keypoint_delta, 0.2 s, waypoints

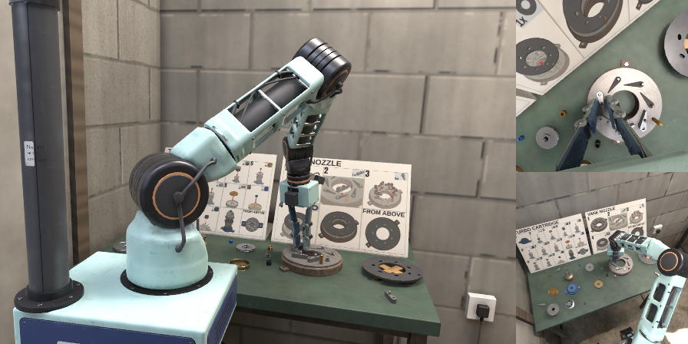R 142 398 1131, 12 98 13, 79 -1 -61, 21. Base. Camera 452, 1 17 98, 100 -4 0

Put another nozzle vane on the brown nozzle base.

R500492500500500500500500500 B500500500
